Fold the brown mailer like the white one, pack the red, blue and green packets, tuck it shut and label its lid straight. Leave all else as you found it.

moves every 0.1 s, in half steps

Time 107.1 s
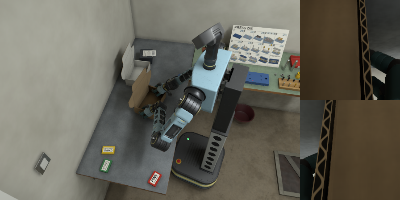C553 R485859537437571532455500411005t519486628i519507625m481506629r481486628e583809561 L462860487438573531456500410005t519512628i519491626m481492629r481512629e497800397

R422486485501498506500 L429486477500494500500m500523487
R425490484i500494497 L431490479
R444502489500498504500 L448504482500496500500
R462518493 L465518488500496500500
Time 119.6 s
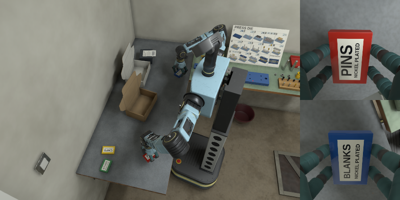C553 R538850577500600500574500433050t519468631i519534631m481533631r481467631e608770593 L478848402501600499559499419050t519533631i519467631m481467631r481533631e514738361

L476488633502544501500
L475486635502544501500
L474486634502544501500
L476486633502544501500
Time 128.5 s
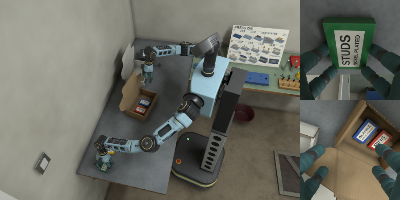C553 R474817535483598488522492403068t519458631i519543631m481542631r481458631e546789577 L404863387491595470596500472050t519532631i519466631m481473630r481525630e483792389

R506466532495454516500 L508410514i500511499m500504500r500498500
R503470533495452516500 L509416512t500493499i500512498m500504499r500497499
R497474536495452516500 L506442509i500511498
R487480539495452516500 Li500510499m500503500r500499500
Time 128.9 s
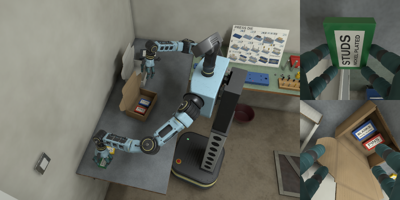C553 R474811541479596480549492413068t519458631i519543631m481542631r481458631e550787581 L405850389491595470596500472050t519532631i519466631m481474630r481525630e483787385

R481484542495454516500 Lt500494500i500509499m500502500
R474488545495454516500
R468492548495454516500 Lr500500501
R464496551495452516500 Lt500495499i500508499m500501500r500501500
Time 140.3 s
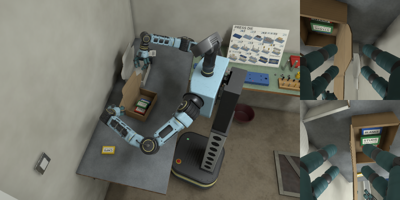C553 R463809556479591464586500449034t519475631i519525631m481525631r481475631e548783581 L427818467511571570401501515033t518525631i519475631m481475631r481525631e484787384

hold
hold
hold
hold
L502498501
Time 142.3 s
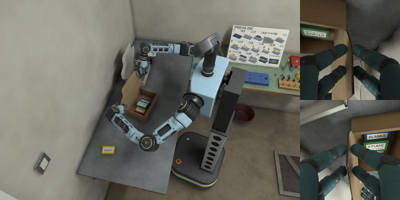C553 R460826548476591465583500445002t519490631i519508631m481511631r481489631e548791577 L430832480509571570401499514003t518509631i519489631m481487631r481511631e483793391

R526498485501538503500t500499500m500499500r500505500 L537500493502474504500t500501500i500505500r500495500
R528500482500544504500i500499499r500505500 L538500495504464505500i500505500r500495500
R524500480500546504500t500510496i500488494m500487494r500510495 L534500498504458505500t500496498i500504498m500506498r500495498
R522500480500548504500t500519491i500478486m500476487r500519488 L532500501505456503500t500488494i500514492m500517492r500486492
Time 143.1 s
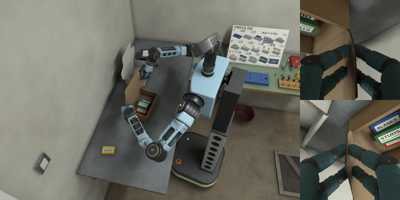C553 R466826543459589482548504413000t519491631i519503630m481509631r481496630e558797581 L438832479476568569404494472000t519509630i519496629m481490630r481504630e492789375

R511500479497548508500m500471482 L528502512510454504500
R509502477497546508500 L527502514510452504500
R509502477497546508500 L526502516510452504500
R509502475497546508500 L524502515509452505500
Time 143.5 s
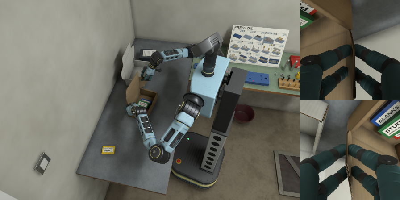C553 R468826540451587495519505402000t519491631i519503630m481507630r481494630e559799579 L443833480454565561417495444000t519509630i519496629m481492630r481505630e496794376

R509502475497548508500 L523504516509452505500t500481490m500523486r500473482
R506502475499548509500i500472481m500474483r500527482 L521504515510452506500
R506502475498546511500 L520504517510452506500
R506504475498546511500 L520506517512454507500
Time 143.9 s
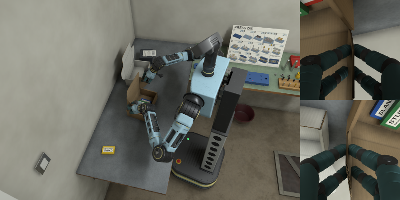C553 R469827537448585509491504401000t519491631i519504630m481506630r481493630e557803575 L446833482437560549436496423000t519508630i519496629m481492630r481505630e500806382

R507504474497544512500 L520508517514454508500
R505504473498544515500 L523510516516456512500
R505506473499542516500 L524514515516458517500
R510510473501540522500 L523520509519468523500
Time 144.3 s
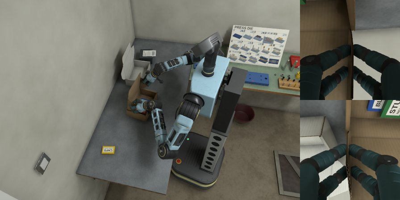C553 R470828534446582520467501405000t519491631i519504630m481506630r481493630e555807570 L448834484425554538455500411000t519508630i519495629m481492629r481505630e508817391

R514514473505536526500 L524526503519478530500
R520522475508524533500 L524532499519488538500r500472480
R524526480515512537500 L522536495517496541500
R528532482518502539500 L519534495514502534500t500482491i500525484r500471479
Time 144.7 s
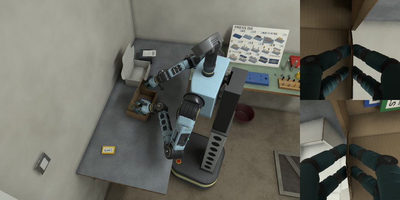C553 R473831530436569534449496414000t519491631i519504630m481506630r481493630e558812566 L452838484411533532467505406000t519508630i519495629m481492629r481505630e517821392

R528534485521498539500 L514530497509504527500
R520524487515496528500 L507520500506504518500r500472480
R511512490m500475485
hold
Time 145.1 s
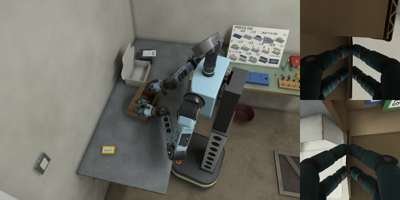C553 R476835529425554539450494413000t519491631i519504630m481506630r481493630e564814567 L453840484409521535465506406000t519508630i519495630m481492629r481505630e520821390

hold
hold
Re493494503
Re471470520
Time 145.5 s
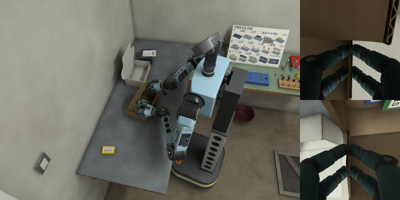C553 R476835529425553539451494413000t519491631i519504630m481505630r481492630e564814567 L453841484409520536465506407000t519508630i519495630m481492629r481505630e520821390

Re449442537
R500500496e432420542
Re426406539
Re426400529
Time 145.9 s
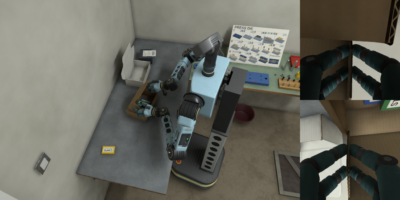C553 R477835528424553539451494413000t519491631i519504630m481505630r481492631e555803573 L453841484409520536465506407000t519507630i519495630m481492629r481505630e520821390

Ri500471480m500478485r500530481e425394519
Re423390507
Re425386496 Lt500483491i500526482m500522487
R498498499e428384484
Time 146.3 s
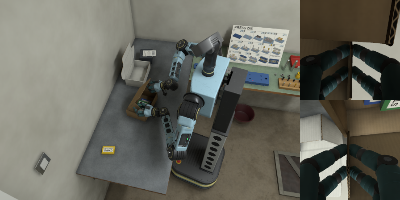C553 R477836528424553539451494413000t519491631i519504630m481505630r481492631e543786576 L453841484409520536465506407000t519507630i519495630m481492629r481505630e520821390

Re430382469
Re435380457
Rt500511495i500484491m500488494r500516492e447398456
Rt500500499i500500499m500500501r500499500
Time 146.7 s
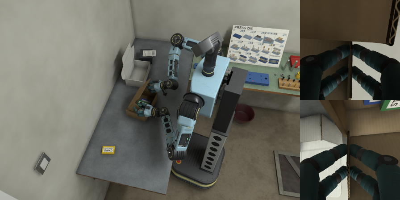C553 R477836528424553539451494413000t519491631i519505631m481505630r481491631e532767571 L453841484409520536465506407000t519508630i519495630m481492629r481505630e520821390

R499498502t500498500i500502500m500502500r500498500
Rt500496500i500504500m500504500r500497500 Li500527482r500471478
Rt500490500i500513500m500513500r500491500
Rt500476499i500525500m500524500r500477499
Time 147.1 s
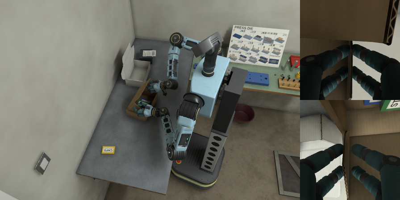C553 R476835528425553539451495413015t519482631i519513631m481513631r481484631e531764569 L453841484409520536465506407000t519508630i519495630m481492630r481505630e520821390

Rt499471498i500526500m500525500r500473499
Rt499477498m500518500r500484500
Rt500495500i500509500r500494500
Rt500505501
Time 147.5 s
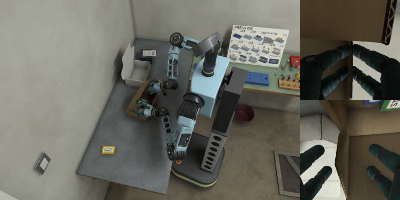C553 R476835528425553539451495413060t518457630i519534631m481533631r481464631e531763569 L453841484409520536465506407000t519508630i519495630m481492630r481505630e520821390

R506496499m500502500
R514490497500498500500t500504501
R526482492
R537474490497500501500
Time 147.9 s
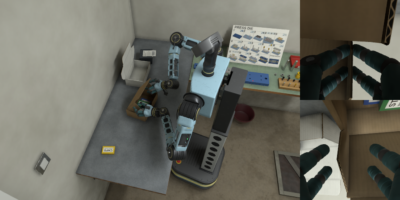C553 R478834528425553538452495412054t518464631i519535631m481535631r481464631e531763569 L453841484409520536465505407000t519508630i519495630m481492630r481505630e520821390

R541468487491506499500
R539464486483514497500e508488510 Le499504502
R533462488475522494500e510488511
R529460487472530492500e504482505
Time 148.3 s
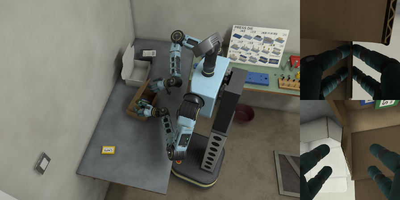C553 R485828525429559539445487418054t518464631i519535631m481535631r481464631e532761571 L453841484409520536465505407000t519508630i519495630m481492630r481505630e520821390

R527458486469534493500e504486505 Lt499484492m501522487r501471479
R524456484469534493500
R523454481468534494500
R520450479468536494500
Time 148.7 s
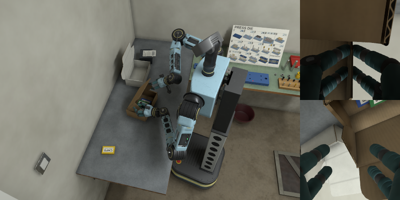C553 R489820522440569540429476434054t518464631i519535631m481535631r481464631e533759572 L453841484409520536465505407000t518508630i519495630m481492630r481505630e520821390

R518446478468536494500
R519446477468536494500e497480493
R517444476470536495500e494456487
R517444476470536495500e497444486
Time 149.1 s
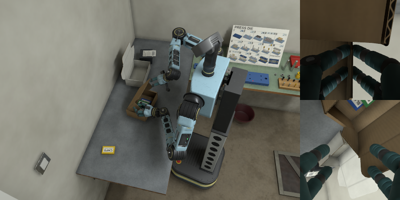C553 R492813519449577538418469452054t518464631i519535631m481535631r481464631e533757571 L453841484409520536465505407000t518508630i519495630m481492630r481505630e520821390

R512444477470536495500e500444488
R505446480470536495500e504448490
R489450484470536495500e503466492 L502502501
R467456489468536494500e502482497
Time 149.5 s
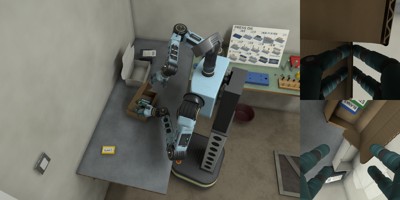C553 R492803514461586533408466480054t518464631i519535631m481535631r481464631e533748570 L453841484409520536465505407000t518508630i519495630m481492630r481505630e520821390

R446460492468536494500
R429464496468536494500
R423464499470536495500
R418466499469536497500
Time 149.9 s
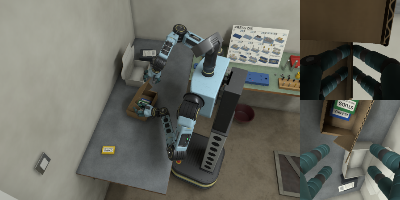C553 R480797513471592524405468506054t518464631i519535631m481535631r481464631e532748568 L453841484409520536465505407000t518508630i519495630m481492630r481505630e520821390

R419474494471534498500
R418492485472532499500
R416516472475530499500
R414542456479526499500
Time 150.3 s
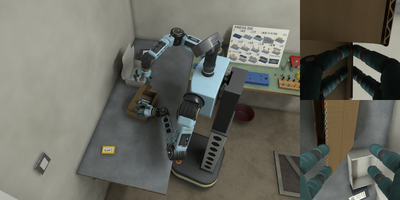C553 R466796510477596514408473529054t518464631i519535631m481535631r481464631e528751562 L453841484409520536465505407000t518508630i519495630m481492630r481505630e520821390

R432558451484520499500
R465558455488512500500
R499554464491506499500
R523552474493504496500 Lt500484492r500470477
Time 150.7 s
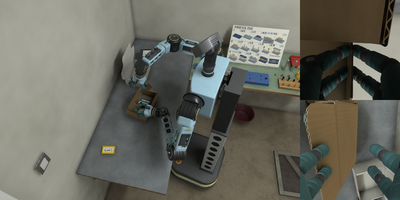C553 R460806502479597509410477538054t518465631i519535631m481535631r481464631e523756554 L453841483409520536465505407000t518508630i519495630m481492630r481505629e520821390

R533552481496500495500
R532558487497500493500 Lr500471479
R525562490498500499500t500498500
R518570494503500507500
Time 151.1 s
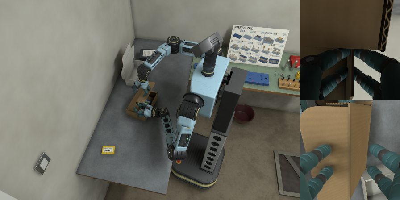C553 R464813500482598507410481539052t518467631i519535631m481535631r481466631e523761555 L453842484409520536465505407000t518508630i519495630m481492629r481504629e520821390

R511560497505498510500t500497500r500497500
R507540500r500497501
Rt500497501r500496501 Lt500489495i500520488m500515493r500478486
R503508502501500503500t500499500r500495501 Lm500514494
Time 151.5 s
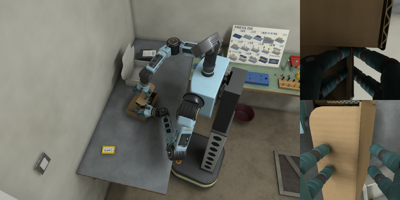C553 R465821499478597509411477538055t518463631i519535631m481535631r481466631e523764555 L453841484409520536465505407000t518508630i519495630m481491630r481504629e520821390

Rt500501500 Lm500514493
hold
Rr500496501 Lt500491496i500516491m500512494r500482489
Lt500497499i500506498m500504499r500494497
Lt500501500i500499500m500499500r500501500
Rr500497500 Lt500503500i500497500m500497500r500503500
Lt500505500i500495500m500495500r500504500
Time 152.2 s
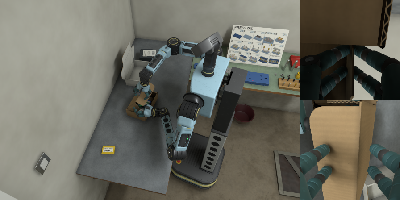C553 R465821499478597509411476538054t518464631i519535631m481535631r481464631e523764556 L453841484409520536465505407001t519510631i519493630m481490630r481506630e520821390

Lt500517500i500480500m500482501r500520501
Rr500499500 Lt500527500i500470501m500472501r500531501
Lt500534500i500463501m500464501r500538501
Rr500501500 Lt500531500i500465500m500467500r500535500
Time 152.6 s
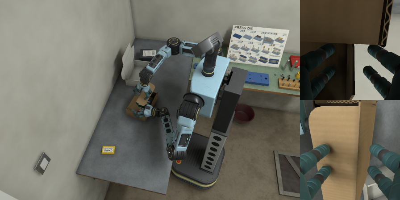C553 R465821499478597509411476538055t518464631i519535631m481535631r481462631e523765556 L453841484409520535465505407044t519532631i519471631m481469631r481528631e520821390

hold
Lm500489499
Rr500502500
L503500499t500501500
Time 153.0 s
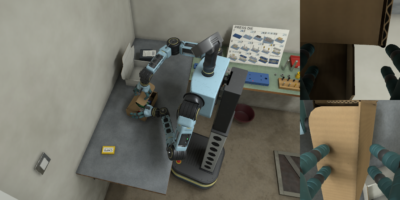C553 R465821499478597509411476538054t518464631i519535631m481535631r481462631e523765556 L453841484409520535465505407098t519557631i519443631m481443631r481557631e520821390

Rr500503500 L511500497498500499500t500501500
Rt501501500 L521502492498502499500
L543504484496504500500
Rr500504500 L563506478494506501500
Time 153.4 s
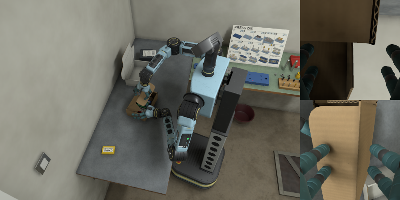C553 R465821499478597509411476538054t519464631i519535631m481535631r481462631e523765556 L456842482409521536464504407100t519558631i519442631m481442631r481557631e521821388

L578510473494506501500
Rr500504500 L578510473494506501500
Rr500505500 L558508479494506501500
Rt499500500 L527502479494504499500
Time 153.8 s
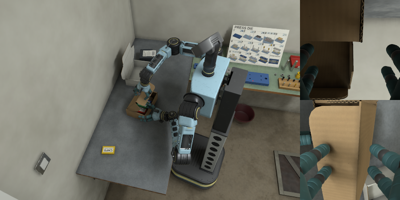C553 R465821499478597509411476538054t519465631i519535631m481535631r481463631e523765556 L468843478410522539460501408100t519558631i519442631m481442631r481557631e526818382

L492498453493502489500e478462456
L462494420490500475500e454428429
Rr500505500 L444490400485500467500e436398418
L433490402484500462500e426382426
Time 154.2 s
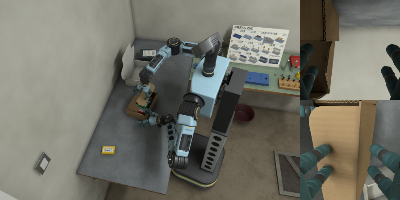C553 R465821499478597509411476538054t518465631i519535631m481535631r481463631e523765556 L463843464415537538459500409100t519558631i519442631m481442631r481557631e520808372

Rr500506500 L417494437482498461500e425410461
L397500476480498460500
L382506512480498460500
Rr500505499 L373508534481498458500
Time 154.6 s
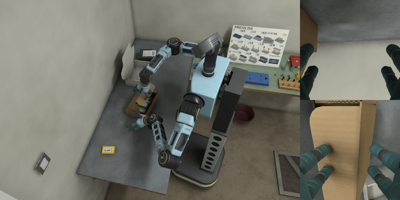C553 R465821499478597509411476538054t518465631i519535631m481535631r481464631e523765556 L445845460426559531460499408100t519558631i519442631m481442631r481557631e508797369

L371510545482500456500
L370510551484500457500
L371510552484502457500
L382510558484502457500
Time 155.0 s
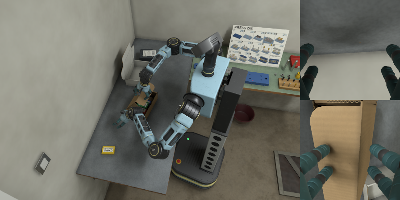C553 R465821499478597509411476538054t518465631i519535631m481535631r481465631e523765556 L423847467443578524461500408100t519558631i519442631m481442631r481557631e494803385

Rr500504500 L416510571483502459500
Rt501500500 L461512589483500459500
L507514603482500461500
L539514604484500464500
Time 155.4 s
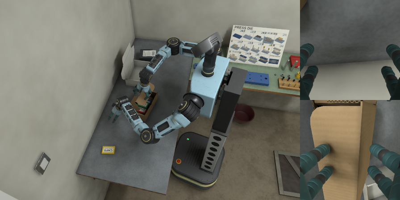C553 R465821499478597509411476538054t519465631i519535631m481535631r481465631e523765556 L416850482463592516460500408100t519558631i519442631m481442631r481557631e483804408

L554510573487500475500
Rt500499500r500503500 L554504534
Rr500503501 L539502505496500495500
Rt499500500 L523500498
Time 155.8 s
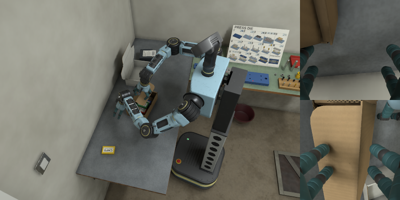C553 R465821500478597509411476538055t519464631i519535631m481535631r481466631e523765556 L424851488471595512460499408100t519558631i519442631m481442631r481557631e481804417

Rr500502501
hold
Rr500501500
hold
R502502501501500503500r500501500
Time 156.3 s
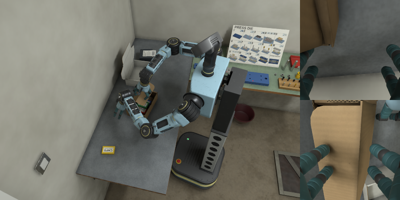C553 R465821500478597509411476538054t518464631i519535631m481535631r481466631e523765556 L424851488471595512460500408100t519558631i519442631m481442631r481557631e482804417

R504510500507500516500
R510518499512502531500
R513526498517502541500
R514530500517502541500r500500499
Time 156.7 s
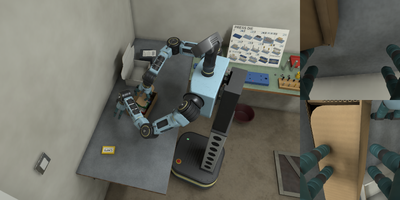C553 R466823500466593515415463537054t518464631i519535631m481535631r481466631e524765557 L424851488471595512460500408100t519558631i519442631m481442631r481557631e482804417

R510540499
R506550501504500509500r500499500
R501558503497500493500e498524492
R498560503494500487500r500498501
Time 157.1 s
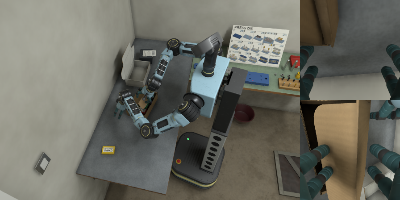C553 R467830499458589519419454536054t518465631i519535631m481535631r481466630e524768556 L425851488471595512460500408100t519558631i519442631m481442631r481557631e482804417

R498544503t501500500
R501524503497500493500
R502510501
hold
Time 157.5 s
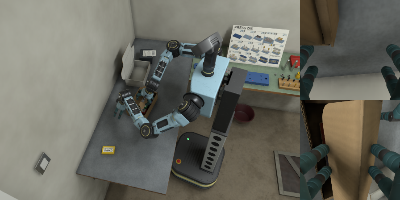C553 R466836500463591517417459537055t519464631i519536631m481536631r481464631e524770556 L424851488471595512460500408100t519558631i519442631m481442631r481557631e482804417

hold
hold
R506516499501500506500r500501500
R511530497504500509500t499501501
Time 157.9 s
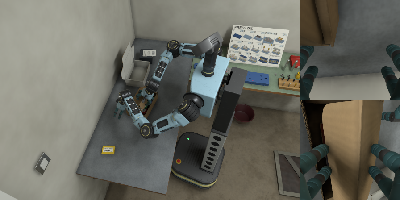C553 R467837499462591517417458537056t519464631i519536631m481536631r481464631e524770556 L425851488471595512460500408100t519558631i519442631m481442631r481557631e482804417

R518538494505500510500m500499500
R524536491
R531528488497500493500i500498500m500498500r500502500
R533520488489500479500t500504499i500493500m500493500r500506500
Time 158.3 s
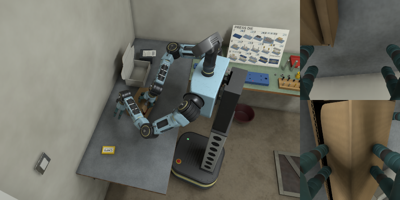C553 R470842498460590518418457537059t518463632i519539631m481539631r481463631e524773555 L424851488471595512460500408100t519558631i519442631m481442631r481557631e482804417

R528514489485500467500t500506499i500488499m500488499r500509499
R521510492484500462500
R515512495482500461500i500491499m500491499e499510494
R509514496480500460500
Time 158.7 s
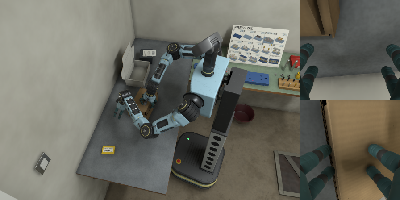C553 R474845496480598509411478540048t518468631i519532631m481532631r481470631e524775555 L424851488471595512460500408100t519558631i519442631m481442631r481557631e482804417

R507520497483500463500t500506499i500490499m500490499r500508499
R507524497486500470500t500506499i500490499m500490499r500508499
R506520499i500493499m500493499r500505499
R504512500t500499500i500500501m500501500r500499500
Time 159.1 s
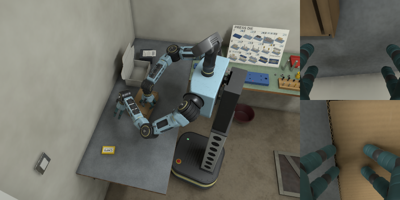C553 R474848496496600502409495541036t518474630i519526630m481524630r481476630e524778553 L424851488471595512460500408100t519558631i519442631m481442631r481557631e482804417

R504506500498500496500t500491501i500511501m500511501r500489501
Rt500490501i500513501r500487501
Rt500494501i500514501r500491501
Ri500511500m500505500r500496500
